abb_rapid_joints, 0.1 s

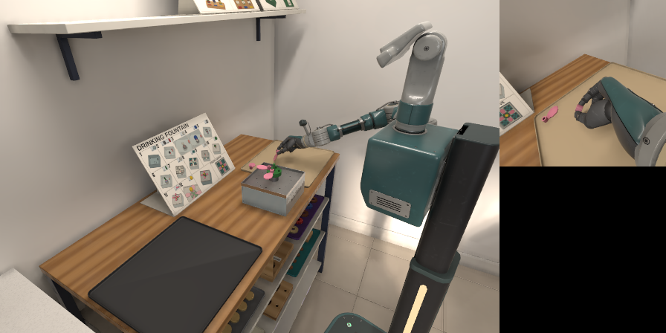R joints 75 65 -97 105 12 -34 146, 641 -221 953, 52 61 -59, 76 -65 0, 4, tips 16 33 124, 16 59 125, 7 45 65, -10 42 57, -22 41 52. Torso joints 706. Base. Camera -127 785 1565, 61 -63 -48, -73 -68 -3
MoveAbsJ [74.9,65.2,-96.8,105.2,11.9,-34.3,146.4], vmax, fine, tool0;
g_MoveTo 3.7;
Set_thumb [15.6,33.2,124.4];
Set_index [15.7,59.2,125.4];
Set_middle [6.9,44.5,64.8];
Set_ring [-10.3,42.3,57.1];
Set_little [-21.8,41.4,52.0];
Set_torso [706.0];
Set_base [0.0,0.0,0.0];

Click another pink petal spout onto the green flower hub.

MoveAbsJ [74.8,65.2,-96.7,105.1,11.6,-34.2,146.6], vmax, fine, tool0;
g_MoveTo 0.0;
Set_thumb [16.5,41.0,122.4];
Set_index [16.7,53.0,123.5];
Set_middle [6.8,44.4,65.0];
Set_ring [-10.4,42.5,56.8];
Set_little [-21.2,40.5,52.7];
Set_base [-0.1,0.1,0.0];
